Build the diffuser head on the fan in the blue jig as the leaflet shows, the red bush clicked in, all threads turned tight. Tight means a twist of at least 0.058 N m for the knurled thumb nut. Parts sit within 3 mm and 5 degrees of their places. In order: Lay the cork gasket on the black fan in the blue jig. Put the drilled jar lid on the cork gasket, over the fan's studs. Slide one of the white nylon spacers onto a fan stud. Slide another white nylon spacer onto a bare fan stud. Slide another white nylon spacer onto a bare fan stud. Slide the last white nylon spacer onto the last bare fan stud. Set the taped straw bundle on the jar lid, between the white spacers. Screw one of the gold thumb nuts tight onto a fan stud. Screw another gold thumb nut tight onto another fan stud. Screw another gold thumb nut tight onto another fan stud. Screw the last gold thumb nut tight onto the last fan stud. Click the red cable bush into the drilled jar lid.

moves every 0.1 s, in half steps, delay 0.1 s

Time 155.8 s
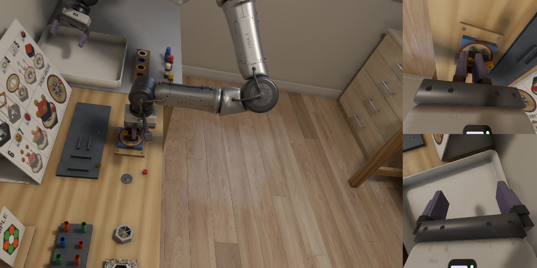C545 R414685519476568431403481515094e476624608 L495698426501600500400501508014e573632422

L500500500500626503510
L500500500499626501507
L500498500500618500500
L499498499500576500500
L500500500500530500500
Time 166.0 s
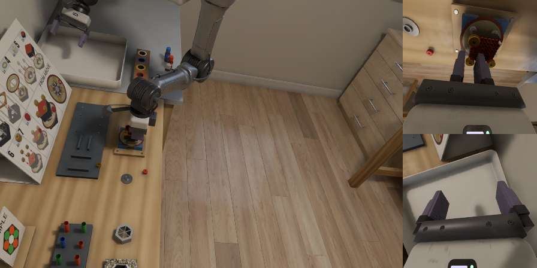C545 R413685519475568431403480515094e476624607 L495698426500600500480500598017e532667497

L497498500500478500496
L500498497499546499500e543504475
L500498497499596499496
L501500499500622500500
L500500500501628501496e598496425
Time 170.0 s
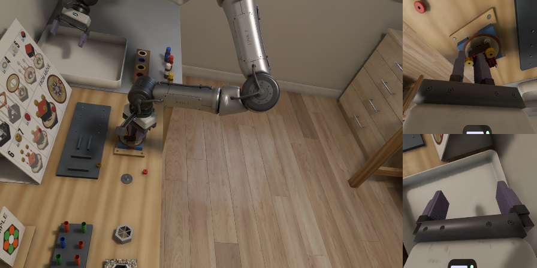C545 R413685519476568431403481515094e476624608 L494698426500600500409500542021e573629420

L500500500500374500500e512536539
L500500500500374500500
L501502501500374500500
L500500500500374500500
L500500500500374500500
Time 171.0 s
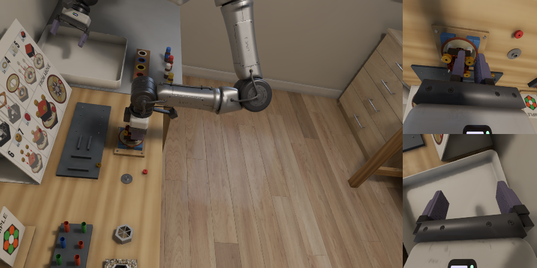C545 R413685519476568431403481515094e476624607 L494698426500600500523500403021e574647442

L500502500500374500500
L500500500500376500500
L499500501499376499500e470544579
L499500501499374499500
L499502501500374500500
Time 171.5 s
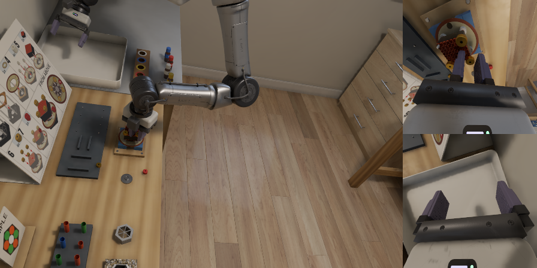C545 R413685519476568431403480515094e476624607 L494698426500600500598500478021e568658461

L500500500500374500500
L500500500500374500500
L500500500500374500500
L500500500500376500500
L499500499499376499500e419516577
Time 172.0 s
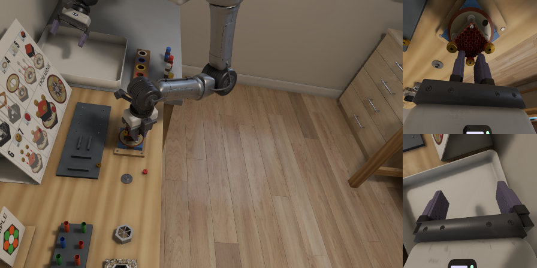C545 R413685519476568431403480515094e476624607 L495698426499600501562500578021e552666483

L497500500499376499496
L497500500499374499500e406504568
L497498500500382500496
L499498499499424499500
L499498499499478499496
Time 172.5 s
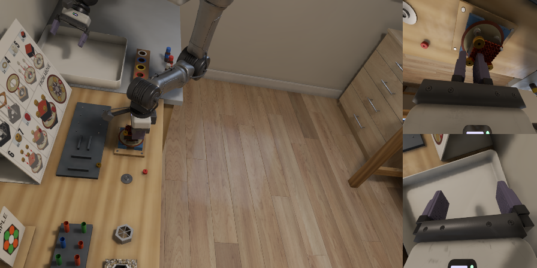C545 R413685519475568431403480515094e476624607 L494698426500600501469499595017e530667498

L501500499499546499500e543504475
L501500499500596500496
L503500497500622500500
L499500499501628501500e597494424
L499500499501628501496
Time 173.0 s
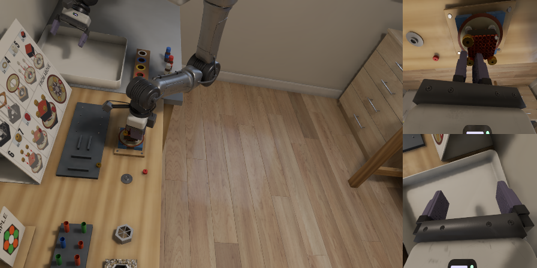C545 R413685519476568431403481515094e476624608 L494698426501600500542500591015e547667487

L499500499501628501500
L499500499500626500496
L499500499499626501505
L499500499500628500500e561462409
L499500499500628500500
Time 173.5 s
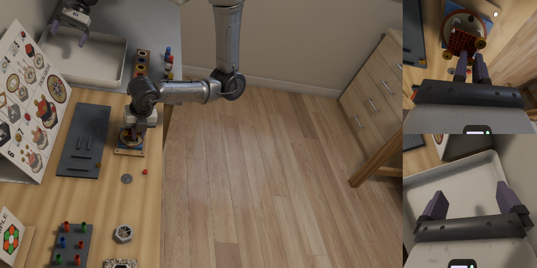C545 R414685519476568431403481515094e476624608 L495698426500600500600500502014e565660466

L499500499500628500500
L499500499501626501500
L499500499500626500500
L499500499500628500500
L499498499500628500500
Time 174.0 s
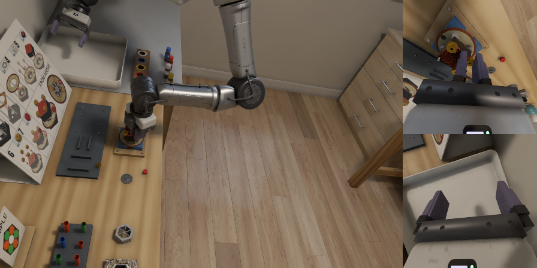C545 R413685519476568431403481515094e476624608 L495698426500600500545500411014e574649446

L499498499500626500500
L499498499500626500505
L500498500500628500500
L499498499500626500500
L499500499500626500500
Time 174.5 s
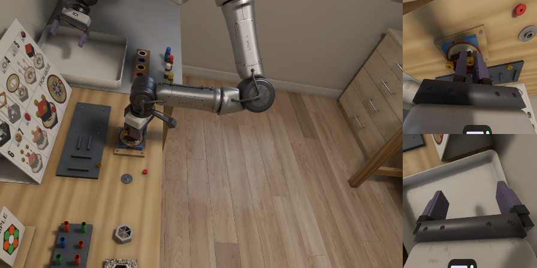C545 R413685519476568431403481515094e476624608 L494698426500600500440500420015e575639432

L499500499500628500500
L499500499499628501505
L499498499500626503500
L499498499501626501500
L499498499500628500500
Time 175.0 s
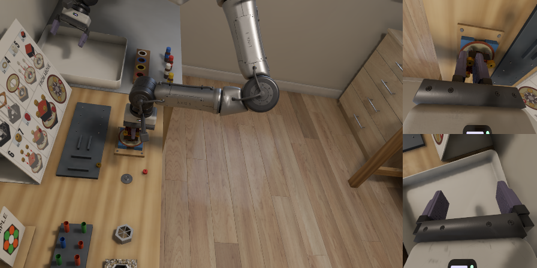C545 R413685519476568431403481515094e476624608 L495698426500600500402500519015e573631421

L499500499500626500510
L499500501500626500507
L501500501500618500500
L500498500500578500500
hold
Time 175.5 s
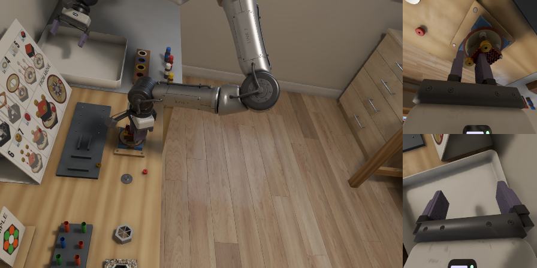C545 R413685519476568431403481515094e476624608 L495698426500600500463500593025e570624414

L499500501
hold
hold
hold
L494472494500484500500
L487446488500464500503
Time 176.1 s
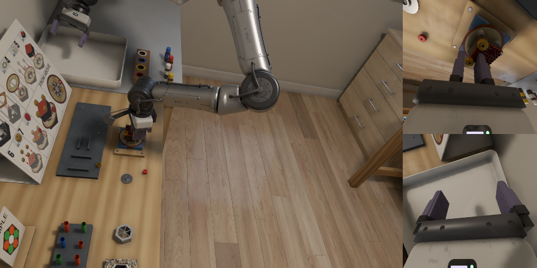C545 R413685519476568431403481515094e476624608 L494698426500600500464500593022e570624414

L475448474500434500500
L467472466500408500505
L459490461500392500500
L459500461500388500504
L461504460500388500500
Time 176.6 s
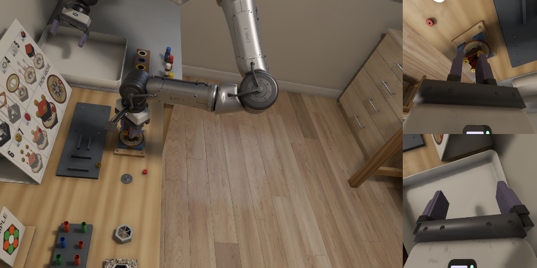C545 R413685519476568431403480515094e476624607 L487689418500600500411500546029e566627414

L461504460500390500500
L461502460500390500500
L461504460500388500504
L458510460500388500500
L458520460500394500500e453542524
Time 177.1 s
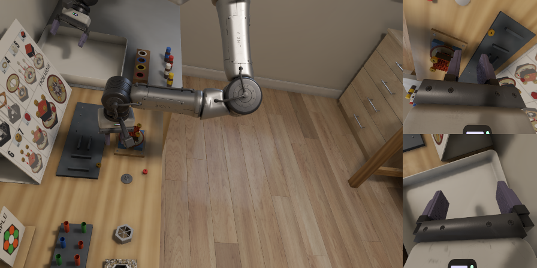C545 R413685519476568431403480515094e476624607 L477690408500600500413500451033e556636418

L462540464499414499500
L471556472499436499500
L481556482497466500500
L491544489499488501500
L497526494
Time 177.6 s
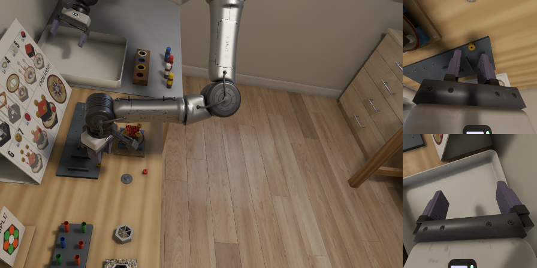C545 R413685519475568431403480515094e476624607 L469701401500600500454500411033e547643423

hold
hold
hold
L501514501500500500496
L501528501
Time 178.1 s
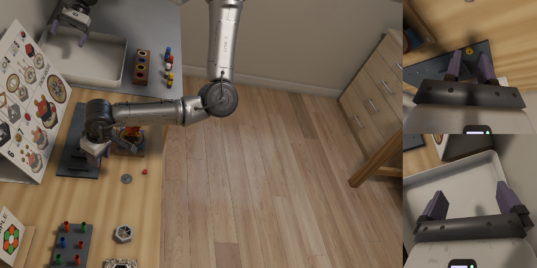C545 R413685519476568431403481515094e476624608 L469704400500600500454500411033e546644423

L501534501500500500496
L500528500
L500522500500502500496
L500518500500500500496
L500512500
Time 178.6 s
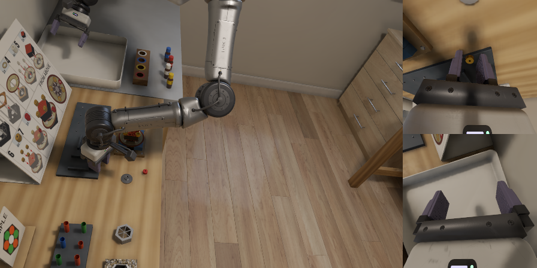C545 R413685519476568431403481515094e476624608 L469711400500600500454500411029e545645425

hold
hold
L500498500500500500496
hold
L500500500500500500496
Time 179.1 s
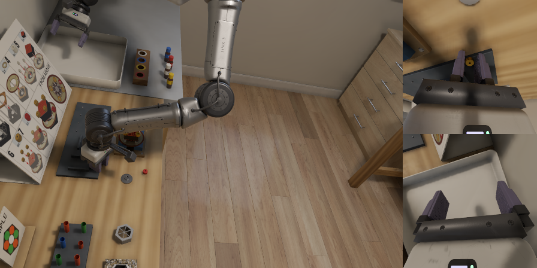C545 R413685519476568431403481515094e476624608 L469712400500600500454500411021e545645425

hold
L500500500500500500496
hold
L500500500500500500496
hold
L500500500500500500496
L500500500500500500505
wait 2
L500470500
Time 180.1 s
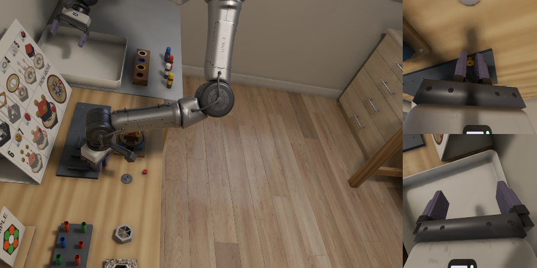C545 R413685519476568431403481515094e476624608 L469712400500600500454500411015e544645425

L500438500
L503416500499494499500
L503416506500480500500
L508436518500446500500
L512462531500412500500
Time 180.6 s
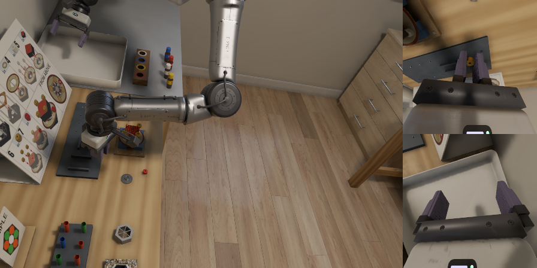C545 R413685519476568431403481515094e476624608 L470694402500600499470499405015e549643423

L515486539500392500500
L515498539500386500500
L515502536501386499500
L515502536500386500500
L515502536500386500500
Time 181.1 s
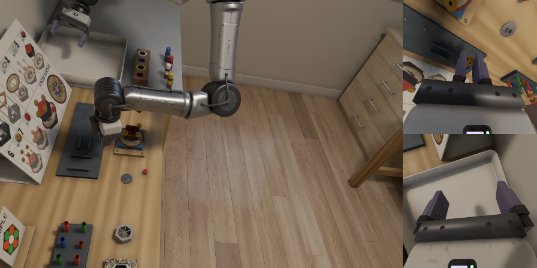C545 R413685519476568431403481515094e476624607 L474692411500600500563500422015e551653437

L517504538500386500500
L515504536500388500500
L515504536500388500500
L517502538500388500500
L517502538500386500500
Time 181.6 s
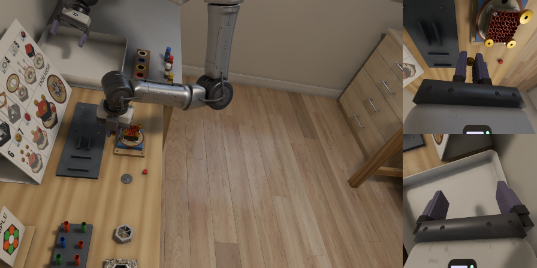C545 R413685519476568431403481515094e476624607 L478693421500600500599500511015e548663459

L515502536500386500500
L515504536500388500500
L515504536500388497500
L515502536500388497500e456508602
L514502535500396500500e457502595
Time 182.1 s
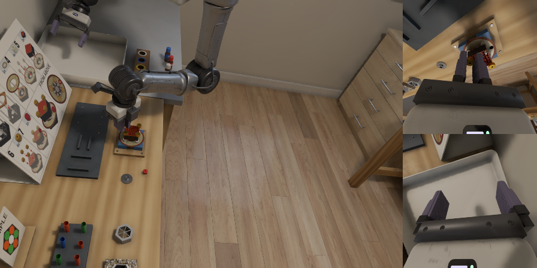C545 R413685519476568431403480515094e476624607 L482693430500600501544499590015e538668485

L514502529500406500500e457496586
L511502524499426499500e462494569
L506500517499448499500e472492547
L503500508500472500500
L501498501500490500500
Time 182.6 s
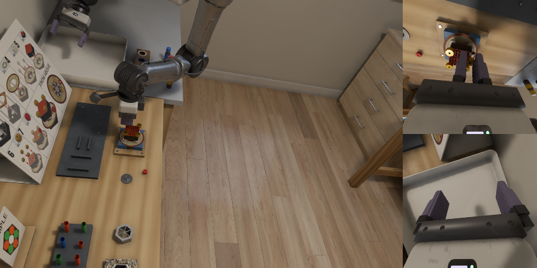C545 R413685519476568431403481515094e476624607 L484694436500600500487500599015e530666501

hold
L500500500
L500502500
L500512500
L500522500
L501522501
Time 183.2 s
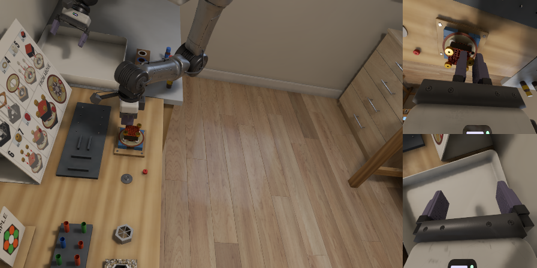C545 R413685519476568431403481515094e476624608 L484695436500600500486500599015e530666501

L501514501500510500500
L500506500500550500500e542506468
L499502499500596500500
L501500499500620500500
L500500497501626501500e580496410
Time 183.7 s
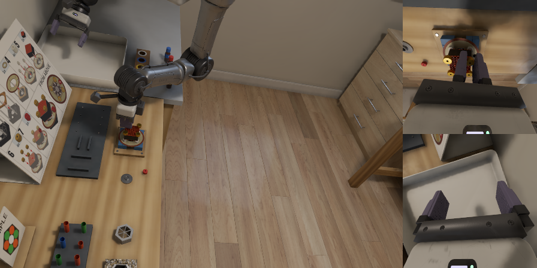C545 R413685519476568431403481515094e476624608 L484698436500600500530500595014e542667491

L499500499501626501500
L500500497500626500500
L499500499500626500500e558478401
L499500499500628500500
L500500497500628500500
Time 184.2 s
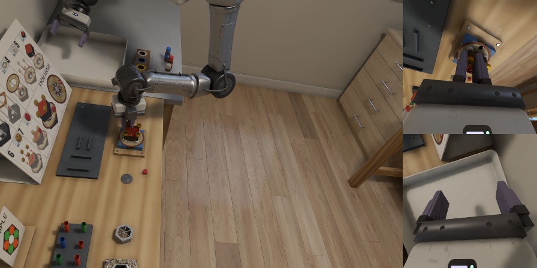C545 R413685519476568431403481515094e476624608 L484698436500600500599500515014e558663467

L500500500500626500500
L500500500500626500500
L499500499500626500500
L499500499501626499500
L497500500500628500500
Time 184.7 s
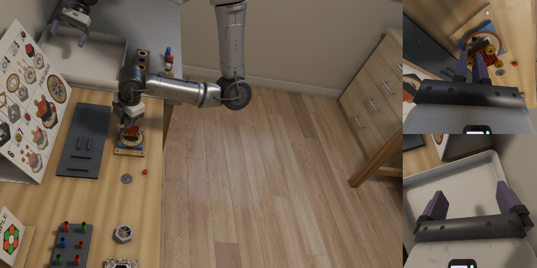C545 R413685519476568431403481515094e476624608 L484698436500600500557500418014e565654446

L499500501500626500500
L499500501500626500500
L499500501500626500500
L499500501500626500500
L499500501500626500500
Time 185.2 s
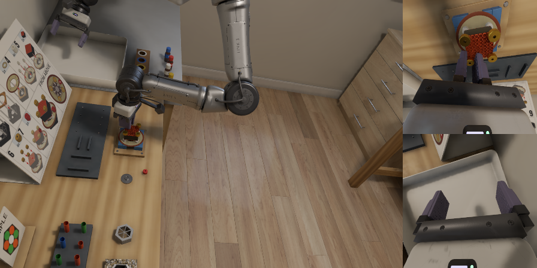C545 R413685519476568431403481515094e476624608 L484698436500600500451500413014e565643430

L500500500500626500500
L500500500500626500500
L501500501500626500500
L501500501500626500500
L500500500500626500500
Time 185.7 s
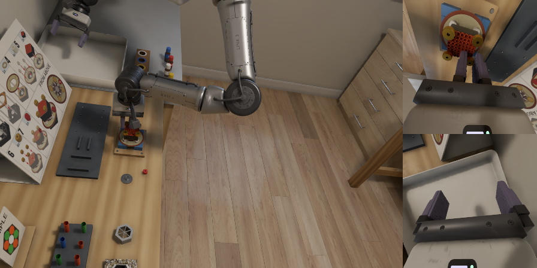C545 R413685519476568431403481515094e476624608 L484698436500600500400500507014e562634418

L500500500500624500500
L500500500500626500510
L500500500500626500507
L499500499500618500500
L499500499500576500500
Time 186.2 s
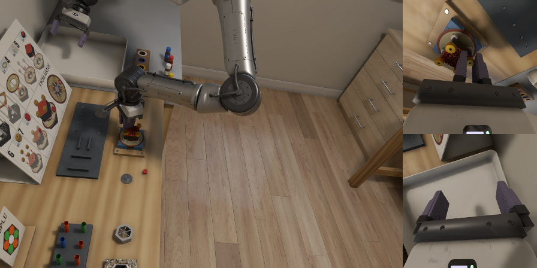C545 R413685519476568431403481515094e476624608 L484698436500600500462500592014e556624409

L500500500500530500500
hold
L500500500500500500500
hold
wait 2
L500500500500450500500
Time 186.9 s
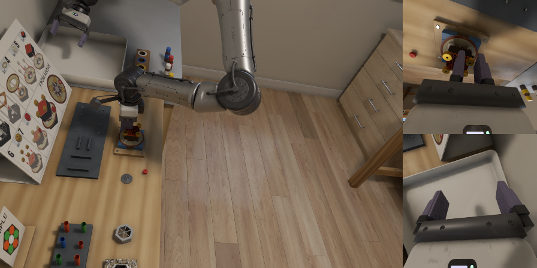C545 R413685519476568431403481515094e476624608 L484698436500600500484500599021e555623408

L500500500500400500500
L501500501500376500500
L500500500500376500500
L500500500500374500500
L500502500500374500500
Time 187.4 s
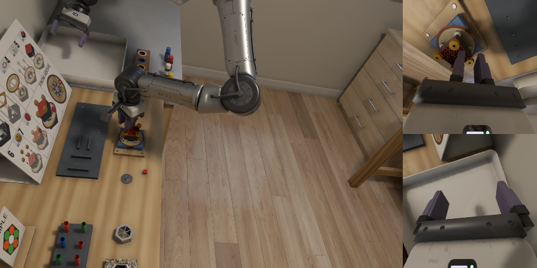C545 R413685519476568431403481515094e476624608 L484698436500600500413500550021e561632416

L500500500500374500500
L500500500500374500500
L500500500499374499500
L501502501499374499500
L500500500499374501500
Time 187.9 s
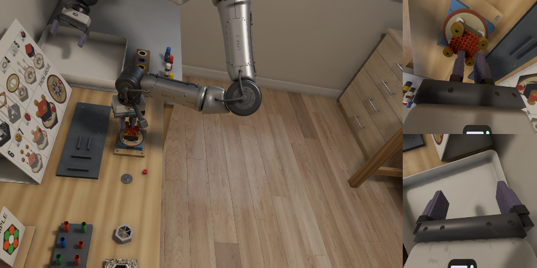C545 R413685519476568431403481515094e476624607 L484698436500600500417500444021e565641427

L500500500499374501500
L500500500500376500500
L499500501500376500500
L499500501500374500500
L500500500500374500500
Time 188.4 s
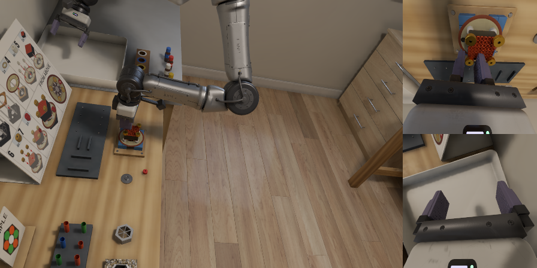C545 R413685519476568431403481515094e476624607 L484698436500600500514500401021e566651441

L500502500500374500500
L500500500500374500500
L499500501500374500500
L500500500500374500500
L500502500500374500500
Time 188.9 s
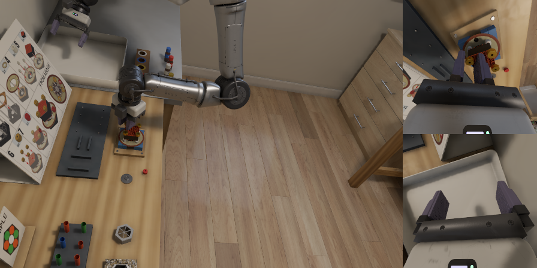C545 R413685519476568431403481515094e476624607 L484698436500600500595500470021e561661461

L500500500499374499500
L499500501499376499500
L499500501500376500500
L500500500500374500500
L500500500500374500496
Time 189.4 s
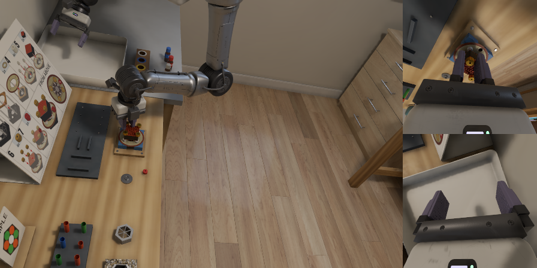C545 R413685519476568431403480515094e476624607 L484698436500600501569500572021e547667486

L497500500499374499500e420502584
L497500500499384499496
L499498499499426499500
L499498499500478500496
L500498497499546501500
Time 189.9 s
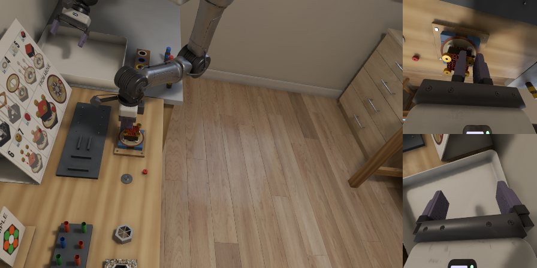C545 R413685519475568431403480515094e476624607 L484698436500600501487499599015e532666500

L499500499499596501496e572506436
L501500499499622499500
L501500499500626500496
L499500499500626500505e572490406
L500500500500628500500
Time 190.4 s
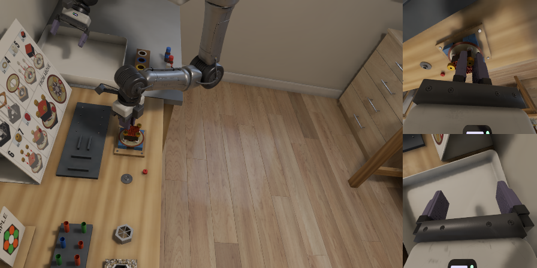C545 R413685519476568431403481515094e476624608 L484698436500600500568500573014e550666481

L500500500500628500500
L500500500501628501500
L499500499501626501500
L499500499500626500500
L500500500500626500500
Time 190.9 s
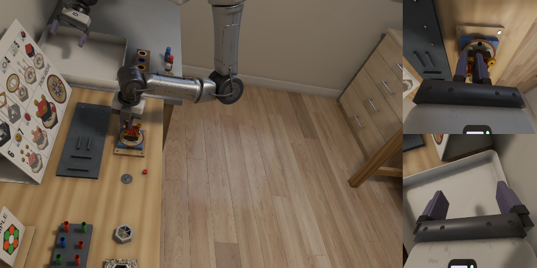C545 R413685519476568431403481515094e476624608 L484698436500600500596500471014e562659458

L500500500500628500500
L500500500501626499500
L500500500500626500500
L500500500500626500500
L500500500500626500500
